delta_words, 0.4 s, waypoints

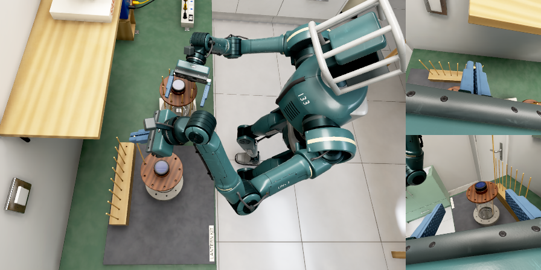R 5 766 451, -23 28 -93, -97 0 24, 110. L -124 665 266, -79 60 10, 12 0 99, 3. Base. Camera 1972, 8 92 39, 100 -9 0

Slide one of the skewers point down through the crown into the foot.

R right 0 L left 2 down 143 near 1 tipaway 0 close 3 B500500500
